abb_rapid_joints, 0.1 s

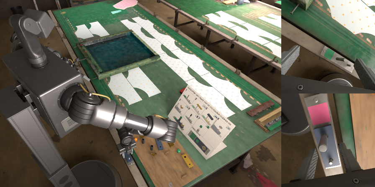R joints 55 39 -122 115 -46 -46 -97, 247 -262 812, 0 0 -100, 95 -30 0, 45. L joints 54 77 -101 113 -13 -25 -73, 429 426 939, 50 -18 -85, 0 -98 20, 110. Torso joints 916. Base. Camera -140 -758 1960, 51 50 -70, 69 -72 -1
T_ROB_R: MoveAbsJ [54.7,38.9,-122.1,115.2,-46.1,-46.2,-96.8], vmax, fine, tool0;
T_ROB_R: g_MoveTo 44.6;
T_ROB_L: MoveAbsJ [53.7,76.5,-100.9,113.4,-13.0,-25.2,-73.5], vmax, fine, tool0;
T_ROB_L: g_MoveTo 110.0;
Set_torso [915.7];
Set_base [0.0,0.0,0.0];

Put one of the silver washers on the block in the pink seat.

T_ROB_R: MoveAbsJ [59.6,39.6,-123.1,122.4,-52.7,-46.5,-88.6], vmax, fine, tool0;
T_ROB_L: MoveAbsJ [53.6,76.5,-101.0,113.3,-12.9,-25.2,-73.5], vmax, fine, tool0;
Set_base [-0.1,0.0,0.0];
